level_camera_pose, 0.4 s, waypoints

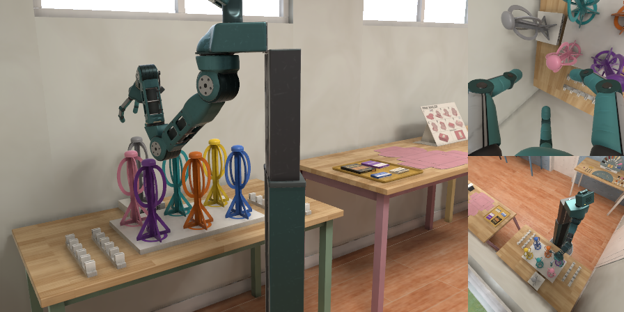R -394 222 1702, -33 87 36, 16 42 -89, 90, tips 0 -53 152, 46 27 153, -46 27 152. Base. Camera 1416, -1 22 98, 100 2 0
R401556676467587536516542411090t500500500i500500500m500500500 B500500500

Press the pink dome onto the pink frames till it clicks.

R402555675467587535516542411090t500501500m501500500
